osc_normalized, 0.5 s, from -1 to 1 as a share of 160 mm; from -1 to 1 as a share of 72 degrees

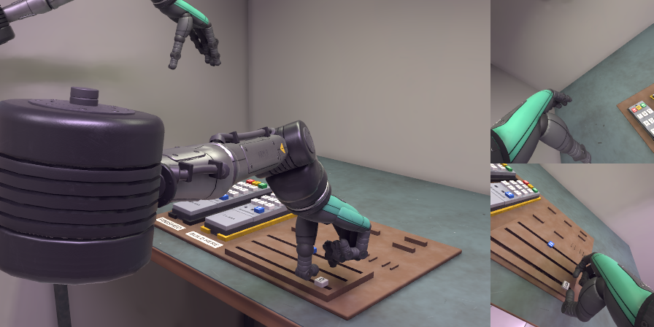R 497 -386 37, 0 1 -100, 100 -4 0, 14, tips 17 27 106, 17 67 108, 7 44 74, -10 40 66, -21 39 60. L 701 126 280, 0 0 -100, -100 0 0, 96, tips 15 12 123, 21 -106 124, 4 -106 125, -13 -107 122, -28 -104 102. Base. Camera -55 -800 378, 67 69 -26, 71 -70 -1

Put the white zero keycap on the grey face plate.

[0.004, 0.021, -0.084, 0.001, 0.000, 0.007, 0.84, 0.000, 0.026, 0.000, 0.000, -0.030, 0.000, 0.000, 0.000, 0.000, 0.000, 0.000, 0.000, 0.000, 0.000, 0.000, 0.000, 0.000, 0.000, 0.000, 0.000, 0.000, -1.00, 0.000, 0.000, 0.000, 0.000, 0.000, 0.000, 0.000, 0.000, 0.000, 0.000, 0.000, 0.000, 0.000, 0.000, 0.000, 0.000, 0.000, 0.000]
